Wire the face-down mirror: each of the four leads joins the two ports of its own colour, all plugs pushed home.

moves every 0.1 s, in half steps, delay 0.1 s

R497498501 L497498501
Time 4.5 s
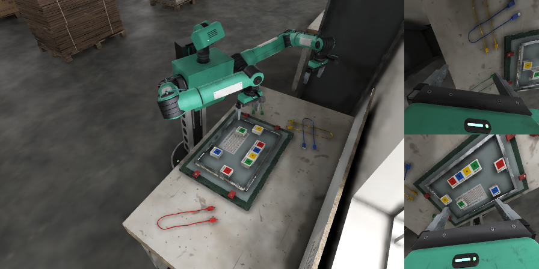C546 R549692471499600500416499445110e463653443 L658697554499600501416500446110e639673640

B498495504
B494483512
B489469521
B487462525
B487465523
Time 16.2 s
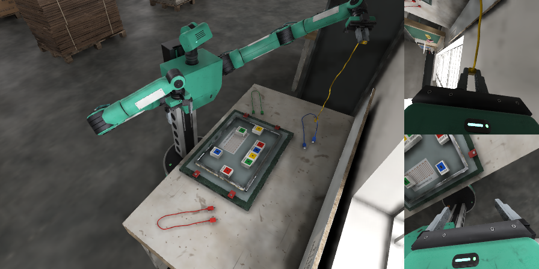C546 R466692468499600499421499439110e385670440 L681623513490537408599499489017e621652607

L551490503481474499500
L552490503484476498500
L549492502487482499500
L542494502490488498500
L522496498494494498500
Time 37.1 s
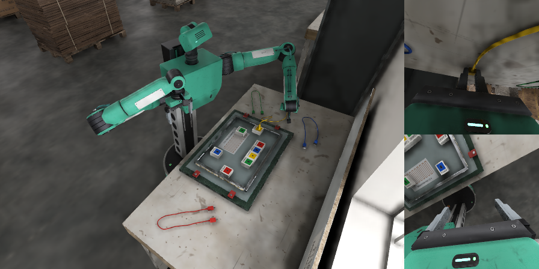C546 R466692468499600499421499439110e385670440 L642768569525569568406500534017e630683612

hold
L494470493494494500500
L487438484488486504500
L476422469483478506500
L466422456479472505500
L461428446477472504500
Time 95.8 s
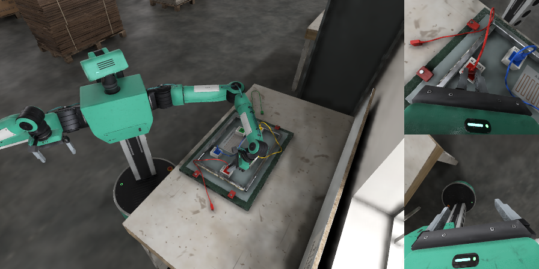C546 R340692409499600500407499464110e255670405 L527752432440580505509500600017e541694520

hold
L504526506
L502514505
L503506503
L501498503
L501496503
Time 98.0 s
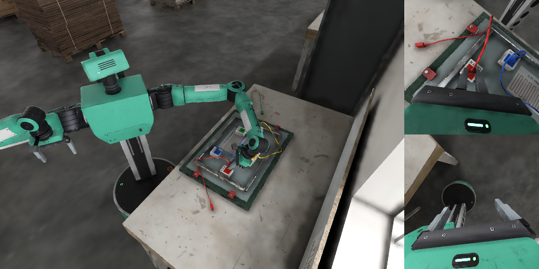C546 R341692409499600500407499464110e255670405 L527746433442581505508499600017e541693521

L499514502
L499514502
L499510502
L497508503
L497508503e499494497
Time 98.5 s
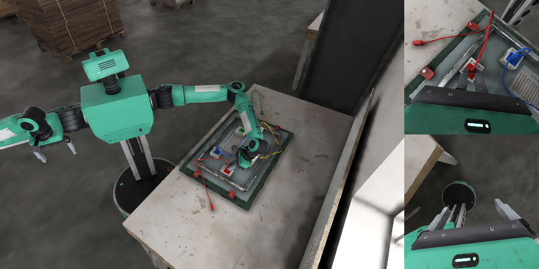C546 R341692409499600500407499464110e255670405 L527749433442581505508499600017e541694521

L499508502
L499508502
hold
hold
L499512502
L499518502
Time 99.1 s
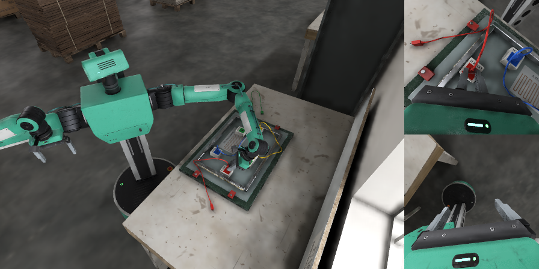C546 R341692409499600500407499464110e255670405 L527750433441581505508500600017e541693521

L501520503
L501522503
L501526503
L501528503
hold
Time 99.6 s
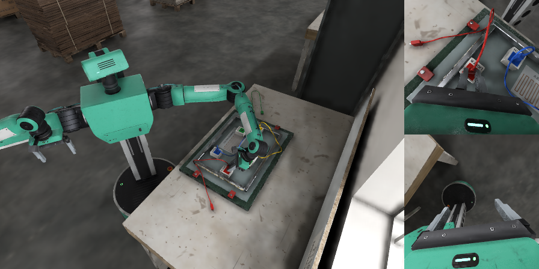C546 R340692409499600500407499464110e255670405 L527752432441580505509500600017e541694520

hold
L501512503
L501506503
L501500503
L501496503
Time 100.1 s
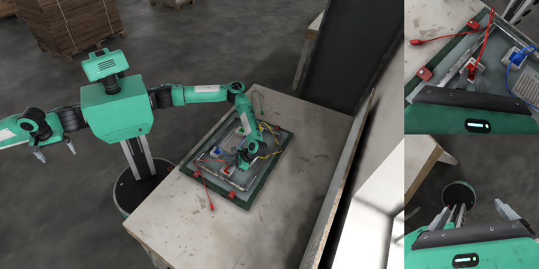C546 R341692409499600500407499464110e255670405 L527752432441580505509500600017e541694520

hold
hold
L499498502500500500500
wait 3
L499498502500500500521
hold
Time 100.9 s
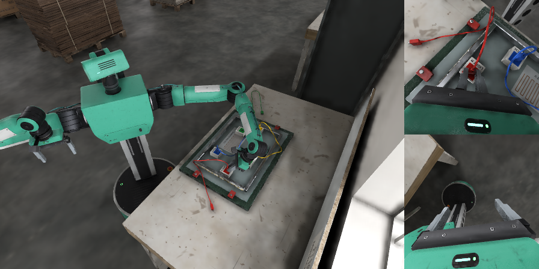C546 R341692409499600500407499464110e255670405 L527752432441581505509499600017e541694520

hold
hold
L504488500
L520460497501498498500
L533438492500502494500
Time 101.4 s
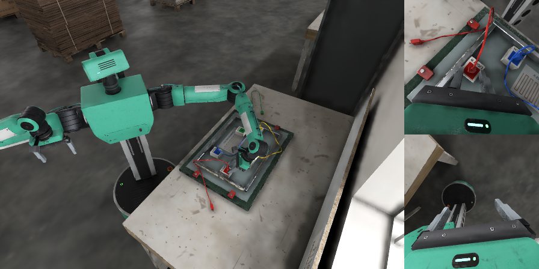C546 R341692409499600500407499464110e255670405 L528750432441581506508499600038e541694520

L532432485498512484500
L519436479497520475500
L506444474496522473500
L497452469494522472500e496470466
L488462465494524472500
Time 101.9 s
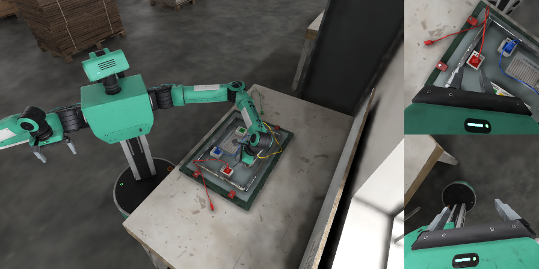C546 R341692409499600500407499464110e255670405 L534734427458590510522500597038e540688514

L480468464492524471500
L476476463489522472500
L474482462489522474500
L472488463489524474500
L472494463486524475500
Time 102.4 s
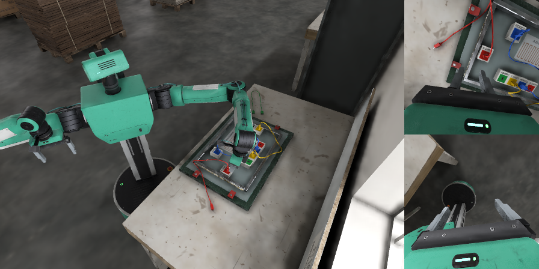C546 R341692409499600500407499464110e255670405 L528727416486599508543499590038e539682506

L471498465485522477500
L470500467484522476500e495486481
L470504467484524476500
L471506469484524476500
L471510469481524477500
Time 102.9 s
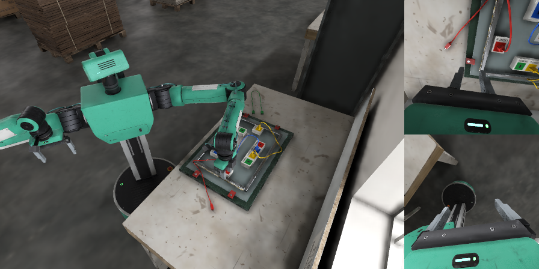C546 R341692409499600500407499464110e255670405 L520728406509599494562499578038e538679501

L471514469480524479500
L471516469479522481500
L471518471479522483500
L472522472479524483500
L474526475477524482500
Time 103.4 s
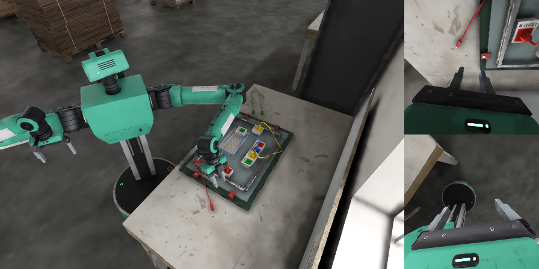C546 R341692409499600500407499464110e255670405 L513733397524593471578499563038e538681498

L475530477476522484500
L476532478475522486500e503518503
L478536479475524486500e505522509
L481540482475524488500e506526513
L484544485474522490500
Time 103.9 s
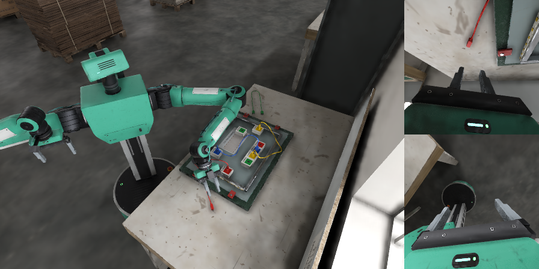C546 R341692409499600500407499464110e255670405 L507742390528579445589499545038e539686499

L485546490474522490500
L488544493476522490500
L491544496479518494500
L494536498483514495500
L497526501486512497500
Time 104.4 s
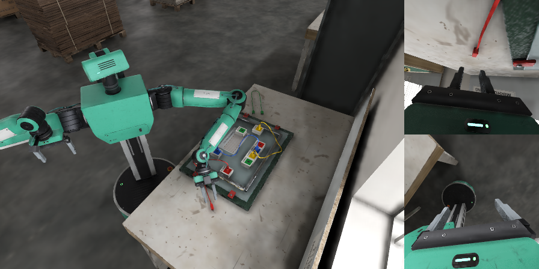C546 R341692409499600500407499464110e255670405 L504755387522562425596499528038e540695504

L499512502
hold
hold
L503516499506498502487
L508534497511496504500
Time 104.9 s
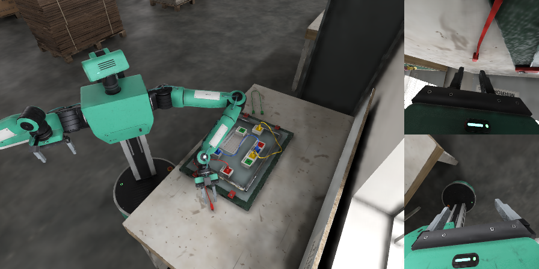C546 R341692409499600500407499464110e255670405 L504758387520559421597499524038e540698506

L505540498509496504500
L502536501
L499528502502500501500
L499516502
L499508502
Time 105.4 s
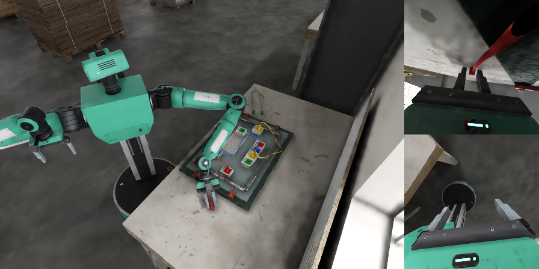C546 R341692409499600500407499464110e255670405 L505768386520564425597500526025e540701502

hold
hold
L501504503502500501475
hold
hold
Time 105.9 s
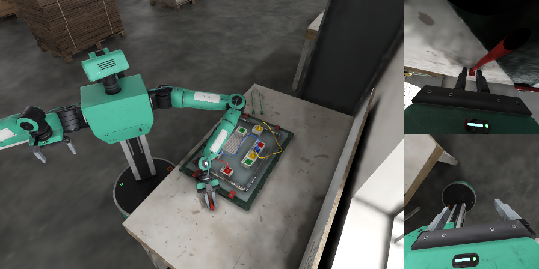C546 R341692409499600500407499464110e255670405 L505768386520563425597500526013e539701502

hold
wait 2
L502476505506492502500
L508448512512482503500
L516430519516474504500
Re501502498 L521428530517470507500e500456500
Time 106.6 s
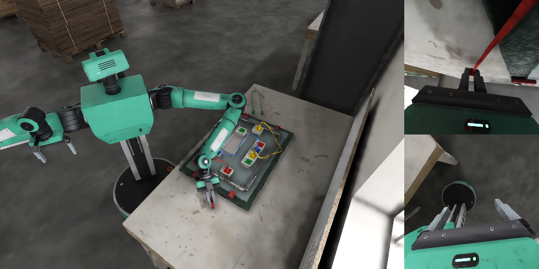C546 R341692408499600500407499464110e255670405 L506763387524567430595500532012e540698502

L527434536518468509500
L531442540518468509500
L533448541518468509500
L533454541517468511500
L534458544516468513500
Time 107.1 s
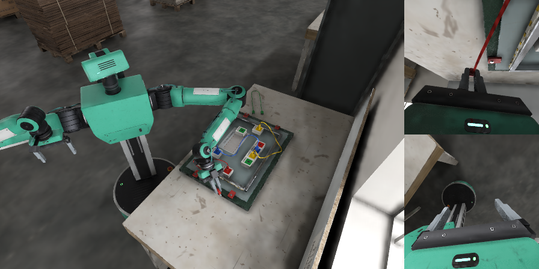C546 R341692409499600500407499464110e255670405 L514746397535580451582500558012e540689505

L536464544514468514500
L536466544514468514500
L536468546514468514500
L534470546513470516500
L534474546510470517500
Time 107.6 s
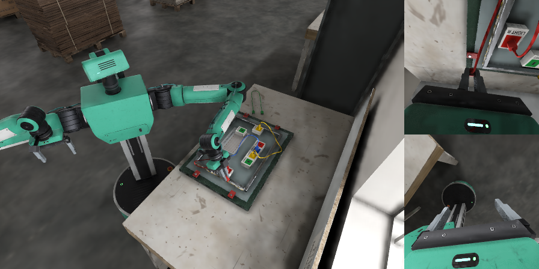C546 R341692409499600500407499464110e255670405 L523736409535590473561500580012e540685510

L536476546510468517500e500492522
L537478547510468517500e500492522
L536480546508468518500
L536484546506470517500
L534484546505470519500
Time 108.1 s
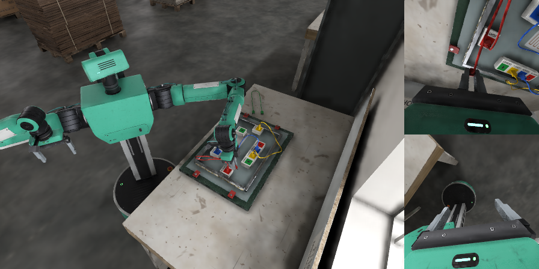C546 R341692409499600500407499464110e255670405 L533730421523597491534500594012e540684517

L535486548505468521500
L535488548503468520500
L535488548503470519500
L535490548501470520500
L535492548499470519500
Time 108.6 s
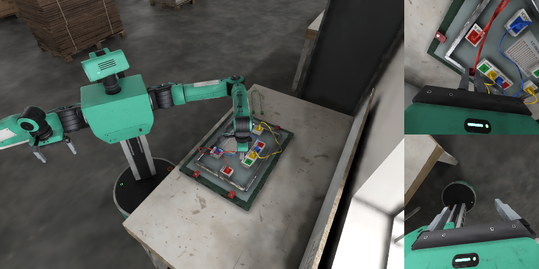C546 R341692409499600500407499464110e255670405 L543727434505600500505500600012e540687527

L537494549499470519500
L536496551498468521500
L536500551496468520500
L537500549495470519500
L536502551495470519500
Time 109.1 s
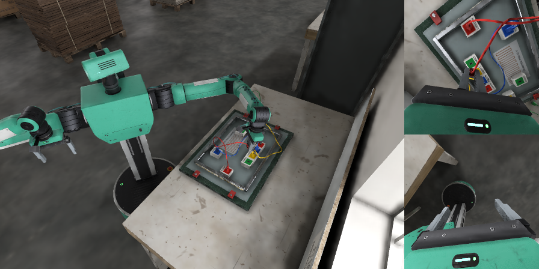C546 R341692409499600500407499464110e255670405 L554726448486599496475500597012e538691538

L536506551493470519500
L538508551491470518500
L537510553491468518500
L537516553490468515500
L538522551488470515500
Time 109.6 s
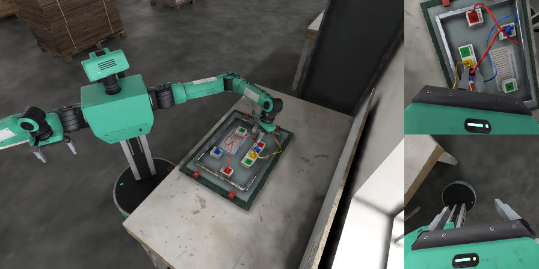C546 R341692409499600500407499464110e255670405 L565728462471594483448500585012e535695551

L536528551488470515500e482522540
L536536551488470515500e481524538
L529542541486472514500
L520546531487476512500
L511548521490480509500
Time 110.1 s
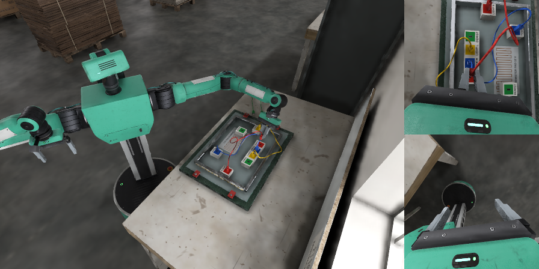C546 R341692409499600500407499464110e255670405 L575737475466586462426500567012e530701563

L505540510491484505500
L500522504495490502500
hold
hold
hold
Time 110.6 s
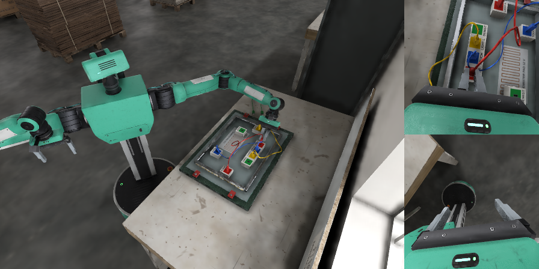C546 R341692409499600500407499464110e255670405 L577746478467582453418500557012e527702567

hold
hold
L496496500
hold
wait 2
L500498506
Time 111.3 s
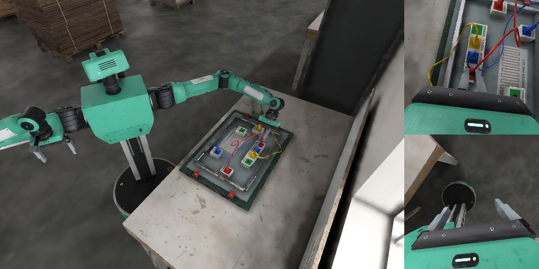C546 R341692409499600500407499464110e255670405 L577746478467582453418500557012e527702568

L502500512
L502500512
L502502512499500502500
L499508508
L499512504
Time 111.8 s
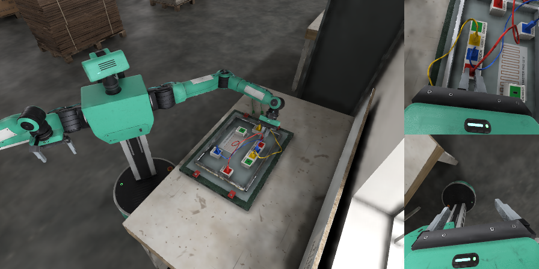C546 R341692409499600500407499464110e255670405 L578747480466581452418499557012e527702568

L497510501
L497506497
L490502481
L483498466
L482496458
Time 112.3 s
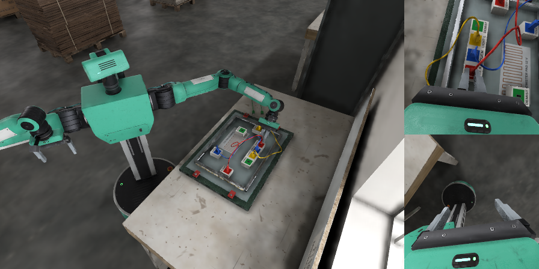C546 R341692409499600500407499464110e255670405 L577750477466581453418499557012e527702568

L483496461
L488496476
L496496499
L506496528
L515498549e489512517
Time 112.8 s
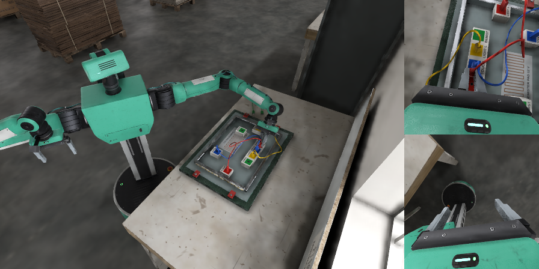C546 R341692409499600500407499464110e255670405 L575749471466581453418499557012e529701565

L511498537
hold
L497502501
L496506499
L497512501
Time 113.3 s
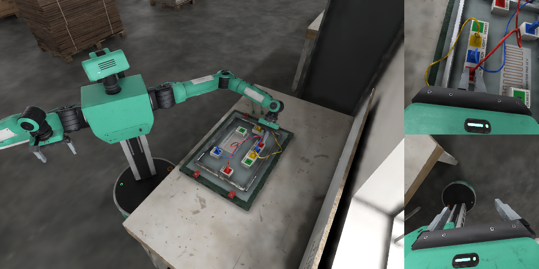C546 R341692409499600500407499464110e255670405 L577750477466581453418499557012e527703567

L497516503
L497516501
hold
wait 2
L497512501
L497516501
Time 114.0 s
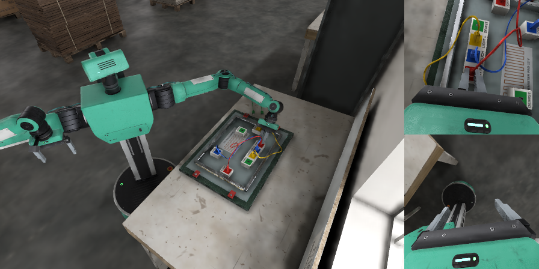C546 R341692409499600500407499464110e255670405 L577751477466581452418500557012e527702567

L497520501
L497518501
L497520501
hold
hold
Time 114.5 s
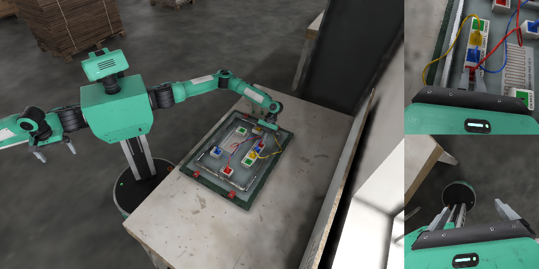C546 R340692409499600500407499464110e255670405 L577752477466580451418500557012e528702567

L498514499
L497506501
L497500501
L497496501
L497494501
hold
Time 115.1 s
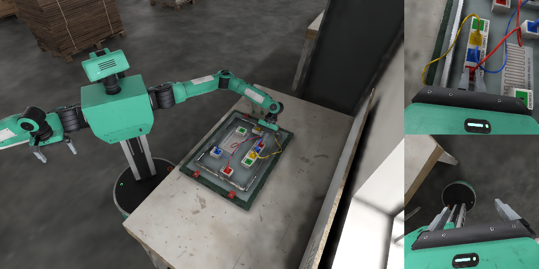C546 R341692409499600500407499464110e255670405 L577752477466581453418499557012e527702567

hold
L498494499501500498526
hold
hold
hold
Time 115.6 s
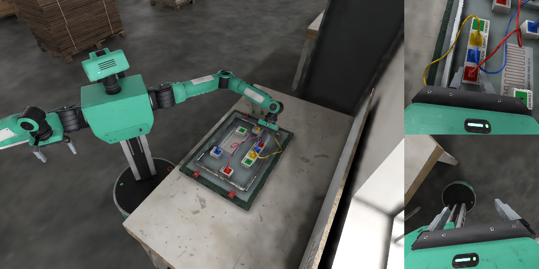C546 R341692409499600500407499464110e255670405 L577752477466582453418499557038e528702567

L504484512
L512458529
L516446536503492499500
L515452534506480496500
L510462530509472493500e484514524
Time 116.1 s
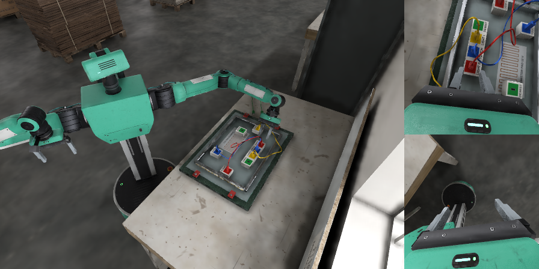C546 R341692409499600500407499464110e255670405 L580743483469583453415499553038e526703569

L506466528511468494500
L504470527513468494500
L504474527513466494500
L503476529512466496500
L503478529514466497500
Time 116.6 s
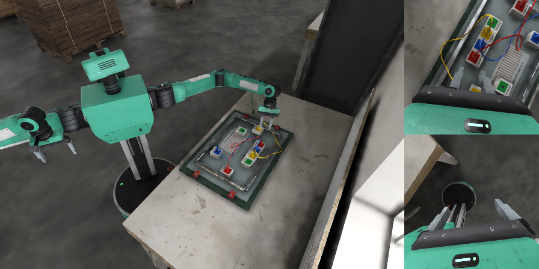C546 R341692409499600500407499464110e255670405 L583736491489589456403500525038e521705576

L501480530513468499500
L501480530513468499500
L501482530515466500500
L499484530514466501500e496500505
L499486530514468501500e496500505
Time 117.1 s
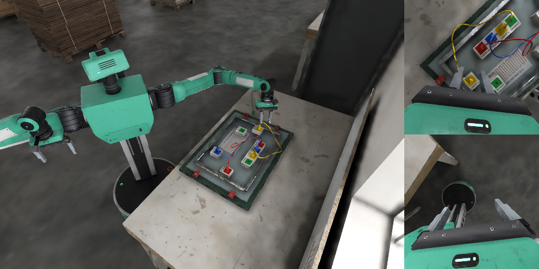C546 R341692409499600500407499464110e255670405 L584731499502595468400499492038e519704580

L500486532514466503500e499496502
L498488532514466503500
L497490529514468503500
L498490532513468505500
L498490532512468507500
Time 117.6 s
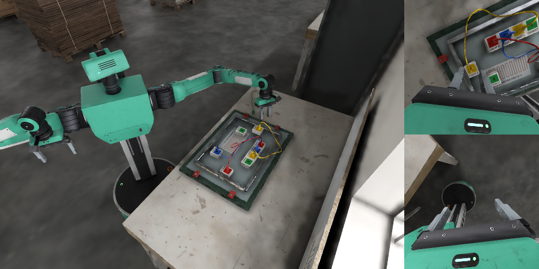C546 R341692409499600500407499464110e255670405 L584728507507598483408500461038e518703581

L498492532512466507500
L497494529512466507500
L496494531512466509500
L496494531512466509500
L498496532511466511500e502474501
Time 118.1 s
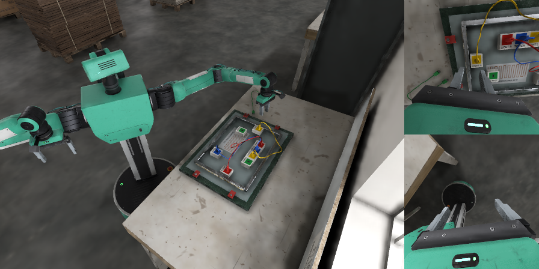C546 R341692409499600500407499464110e255670405 L584727516503600496426499433038e519700580

Re500498500 L498496532509468510500e499460502
L496496533509468510500e497458501
L494496532508466512500e497462501
L497498525505474509500e501472498
L498498510503488503500e501484498
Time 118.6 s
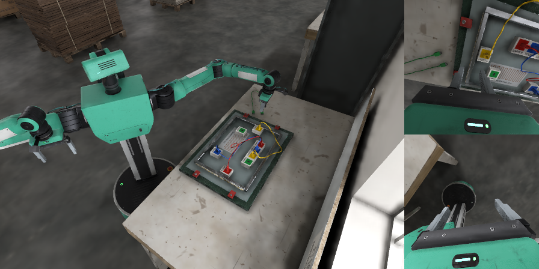C546 R341692409499600500407499464110e255670405 L584726524492600504450500413038e518691581

L497498503
hold
hold
L496498516502486505500e498480499
L497500529504472512500e496464499
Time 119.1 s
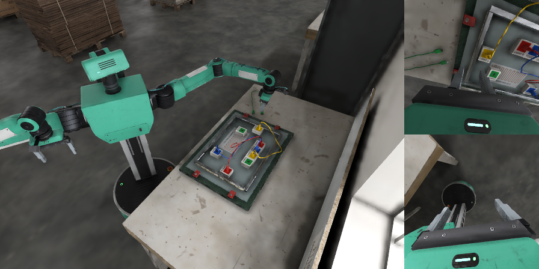C546 R341692409499600500407499464110e255670405 L584727525490599505454500411038e518689581

L496502533503466514500e497460497
L496502531504466512500e494462498
L496500531504466512500e498468495
L496502531503466514500e498470493
L495504530501466513500e500480496
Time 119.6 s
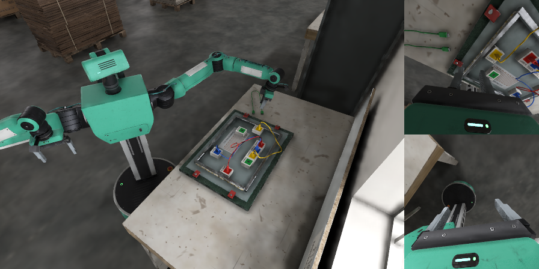C546 R341692409499600500407499464110e255670405 L583728533476597503485500401038e517679580

L495504530501466513500
L496504531499466514500
L496506531499466514500
L495506528499468514500
L495508528497468514500
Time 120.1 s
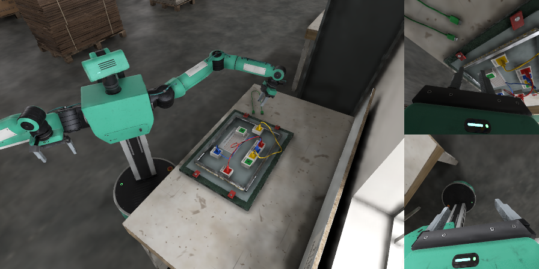C546 R341692409499600500407499464110e255670405 L583730541463593493518500402038e517677580

L495508528495466513500
L495510530495466513500
L495510530495466513500
L495512528493466512500
L495514528494466510500
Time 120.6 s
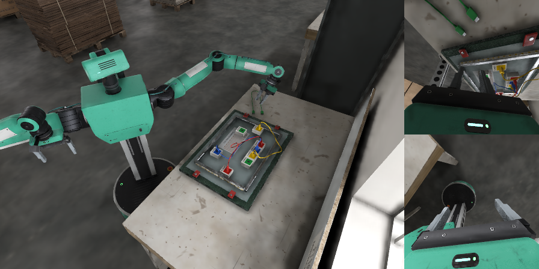C546 R341692409499600500407499464110e255670405 L582733548456586475548500412038e516678581

L495514528494468510500
L494514526491468512500
L495518524489466511500
L497520525490466509500e485526522
L496520526490466509500
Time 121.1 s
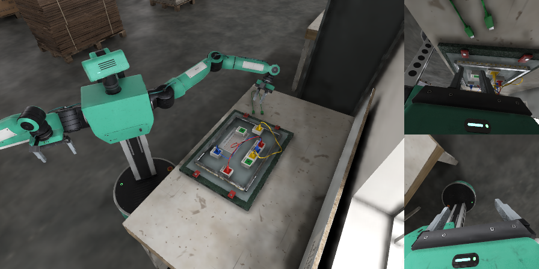C546 R341692409499600500407499464110e255670405 L582738556458578454574500433038e513681585

L495524524488466508500
L496526522487466506500
L495526519487468506500
L495528517487468506500e472534528
L497530514487466506500e461554534
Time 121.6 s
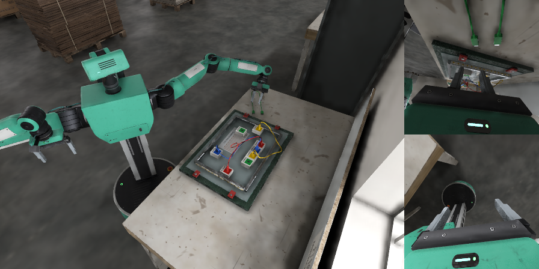C546 R341692409499600500407499464110e255670405 L581745562471569434591500459038e507688592

L497532512488466504500e456568534
L497532507488470502500e456568530
L498530506488474502500e461560521
L497526503489478500500
L497520501492482499500
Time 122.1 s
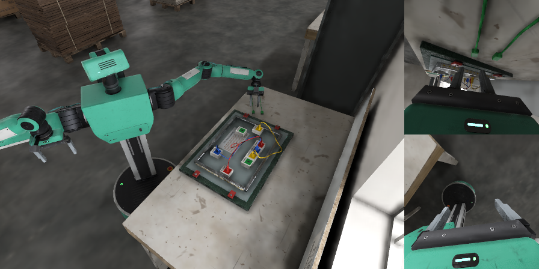C546 R341692409499600500407499464110e255670405 L581754564490559420599500487038e496705600

L497508501496490500500
L497500501
hold
hold
L498518495500502500493
L498536488500506500500
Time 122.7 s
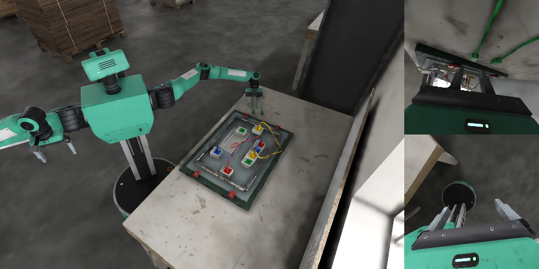C546 R341692409499600500407499464110e255670405 L581757564495557418600500494038e493709602

L499540491
L498536495
L496526500
L497516501
L497512501503500499469
